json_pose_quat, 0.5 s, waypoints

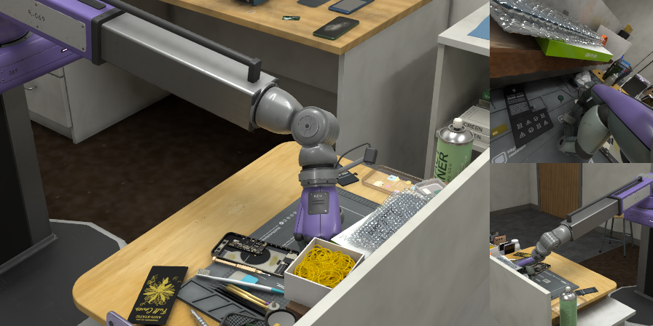R 940 0 3, 16 9 -98, 49 -87 0, 10, tips 17 27 104, 18 68 105, 7 36 87, -9 32 78, -19 32 71. Camera 1519 -890 872, -55 64 -53, 77 64 -3
{"arm": {"position": [0.940, 0.000, 0.003], "rotation": [0.024, -0.963, -0.252, -0.091], "gripper": 0.010, "thumb": [0.017, 0.027, 0.104], "index": [0.018, 0.068, 0.105], "middle": [0.007, 0.036, 0.087], "ring": [-0.009, 0.032, 0.078], "little": [-0.019, 0.032, 0.071]}}

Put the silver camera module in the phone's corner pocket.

{"arm": {"position": [0.940, 0.001, -0.003], "middle": [0.006, 0.036, 0.087], "ring": [-0.009, 0.032, 0.077], "little": [-0.018, 0.032, 0.071]}}
